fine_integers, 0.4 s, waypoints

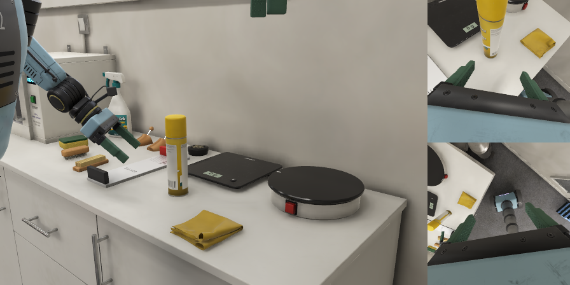R 420 37 459, 0 0 -100, 0 -100 0, 110. L 161 529 133, 71 -8 -70, -15 -99 -4, 100. Camera 325 -475 432, 5 96 -27, 100 -6 -1
41985,3733,45887,-31408,-1,14,11000,16124,52944,13289,28648,-2347,12167,9962

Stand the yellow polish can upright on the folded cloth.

41958,3746,45895,-31411,0,2,11000,18823,54590,13289,27344,-508,15619,10913
